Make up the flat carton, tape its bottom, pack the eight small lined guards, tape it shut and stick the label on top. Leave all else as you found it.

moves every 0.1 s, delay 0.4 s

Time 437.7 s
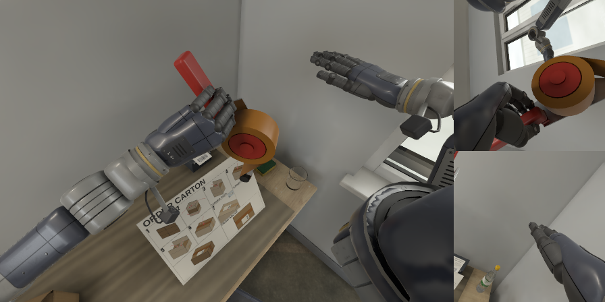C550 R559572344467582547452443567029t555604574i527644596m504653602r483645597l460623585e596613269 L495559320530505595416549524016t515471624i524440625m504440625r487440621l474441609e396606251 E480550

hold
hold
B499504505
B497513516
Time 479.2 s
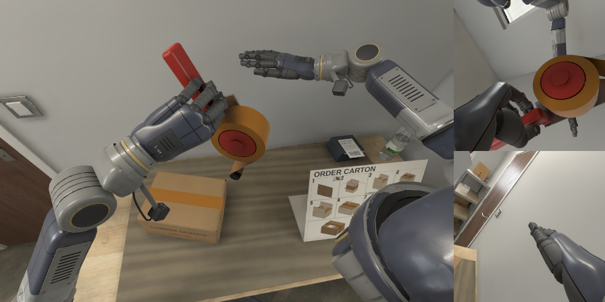C550 R526582372446582519423443528028t556604574i526641600m504653602r482645597l461623585e610570291 L491555320529505595416549523015t515473625i522443625m510442622r488442618l473442609e412621247 E480550

Le487491502
Le471479504
Le465472505
Le468470504
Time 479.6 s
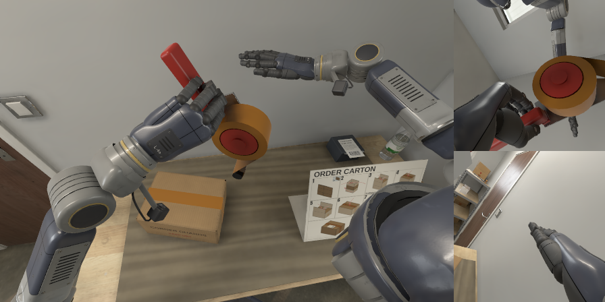C550 R526582372446582519423443528028t556604574i526641600m504653602r482645597l461623585e610570291 L491555319529505595416549523016t515472624i521441625m505442623r488442618l473443609e412621247 E480550

Le472471504
R500499498 Le477473504
Le481475503
Le484477503
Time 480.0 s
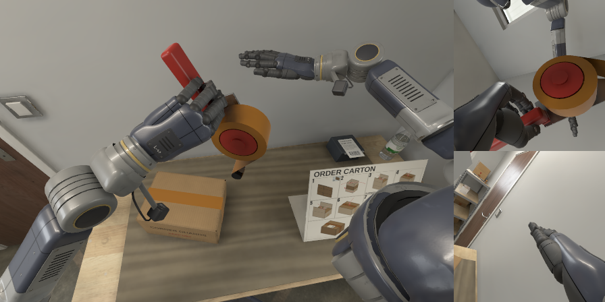C550 R526582372446582519423443528028t556604574i526641600m504653602r482645597l461623585e610570291 L491555319529505596416549523015t515472625i521441625m507442623r488442618l474442609e402613249 E480550

Le486479502
Le488480502
Le490481502
Le491482502
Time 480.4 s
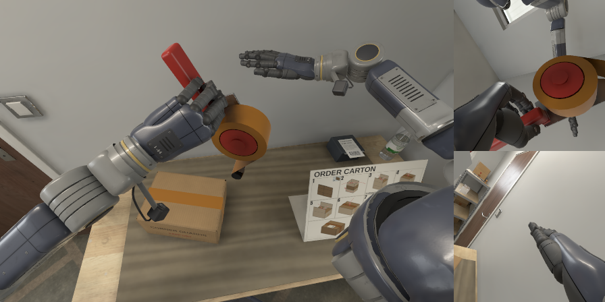C550 R526582372446582519423443528028t556604574i526641600m504653602r482645597l461623585e610570290 L491555319529505596416549523015t515472625i521442625m507442623r488442618l474442609e392601250 E480550

Le492482502
Le493481502
Le493482501
Le494482501
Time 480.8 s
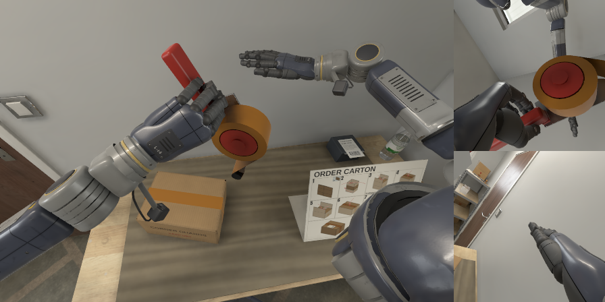C550 R526582372446582519423443528028t556604574i526641600m504653602r482645597l461623585e610570290 L491555319529505595416549523015t515472625i521442625m507442623r488442618l474442609e386592251 E480550

Le493481501
L499499498e494477502
Lt504453476m498517490r501505499e494473502
Le496471502
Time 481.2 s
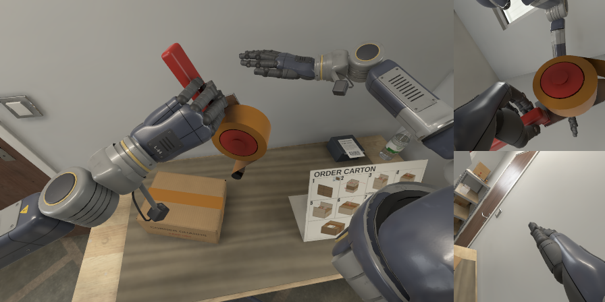C550 R526582372446582519423443528028t556604574i526641600m504653602r482645597l461623585e610570290 L491555319529505595416549523015t515472625i521442625m507442623r488442618l474442609e382583252 E480550

Le497480501
hold
hold
hold
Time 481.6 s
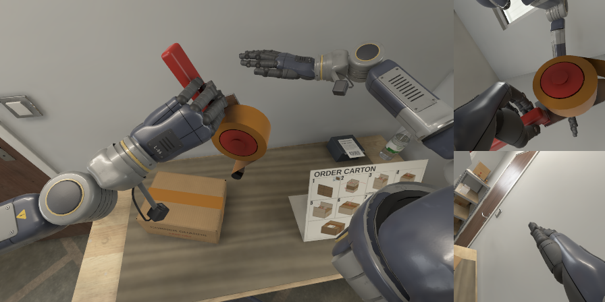C550 R526582372446582519423443528028t556604574i526641600m504653602r482645597l461623585e610570290 L491555319529505595416549523015t515472625i521442625m507442623r488442618l474442609e380572253 E480550

Le500493501
Le498481501
Le500475502
Le502471502
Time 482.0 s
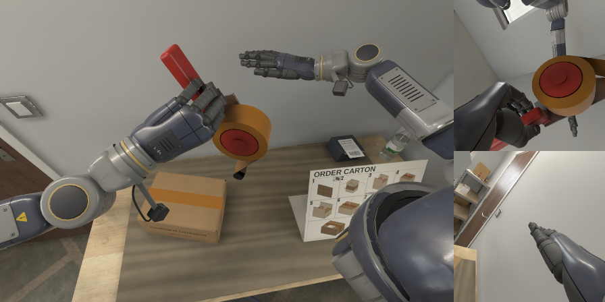C550 R526582372446582519423443528028t556604574i526641600m504653602r482645597l461623585e610570290 L491555319529505595416549523015t515472625i521441625m504442623r489442619l473443609e379566253 E480550

Le503469502
Le505467502
Le506472502
hold
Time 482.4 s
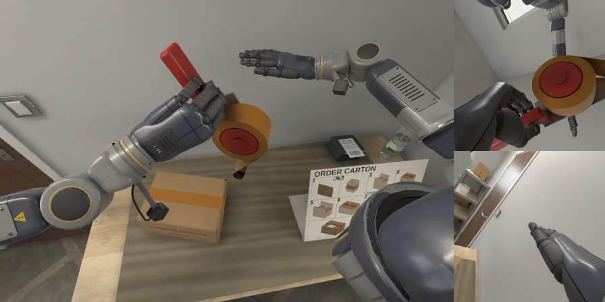C551 R526582372446582519423443528028t556604574i526641600m504653602r482645597l461623585e610570290 L491555319529505595416549523015t515472625i521441625m504442623r489442619l473443609e379558253 E480550

hold
hold
B501498497
B502491490
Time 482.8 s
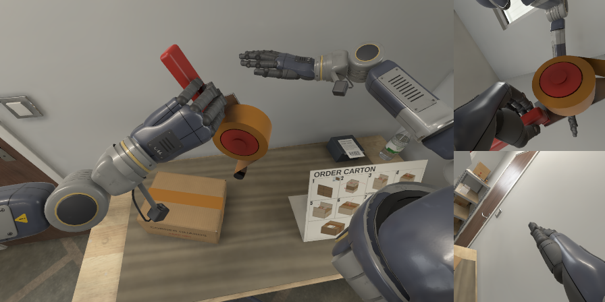C550 R526582372446582519423443528028t556604574i526641600m504653602r482645597l461623585e610570290 L491555319529505595416549523015t516472625i521441625m504442623r489442619l473443609e381545254 E480550

B504482479
B506472467
B508463457
B509456448
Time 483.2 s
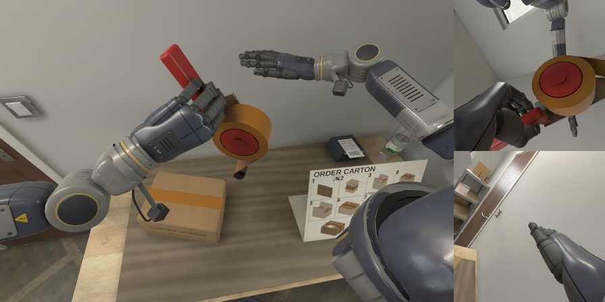C550 R526582372446582519423443528028t556604574i526641600m504653602r482645597l461623585e610570291 L491555319529505595416549523015t516472625i521441625m504442623r489442619l473443609e382544254 E480550

B509450441
B510445436
B511442433
B510442431
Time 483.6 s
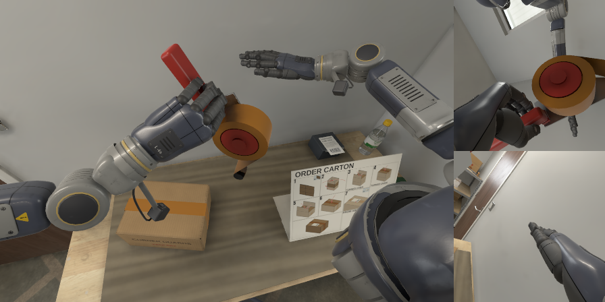C550 R527582372446582519423443528028t556604574i526641600m504653602r482645597l461623585e612571292 L492555320529505595416549523015t516472625i521441625m504442623r489442619l473443609e384544256 E480550

B510443432
B510445435
B510448439
B509453445
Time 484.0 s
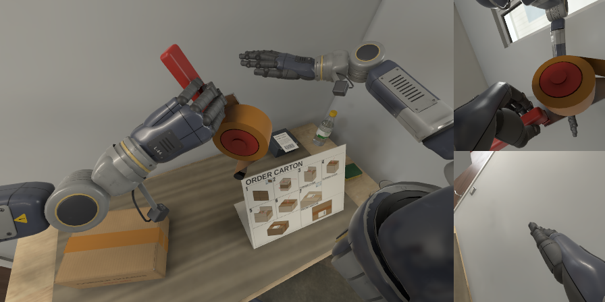C551 R527582372446582519423443528028t556604574i526641600m504653602r482645597l461623585e615570289 L492555319529505595416549523015t516472625i521441625m504442623r489442619l473443609e386544259 E480550

B508460453
B506469463
B505478474
B503488485
